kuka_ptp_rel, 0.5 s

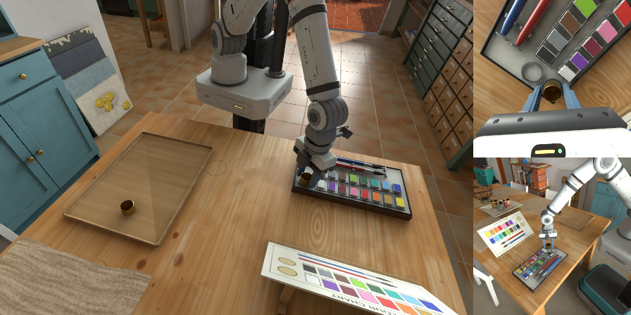R joints -57 42 101 0 37 88, 361 460 41, 0 0 -100, 52 85 0, 43. Torso joints 454. Camera 866 519 574, -62 -36 -70, -52 86 1

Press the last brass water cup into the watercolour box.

PTP_REL {A1 0.57, A2 -3.53, A3 0.08, A4 0.00, A5 3.47, A6 -0.56}
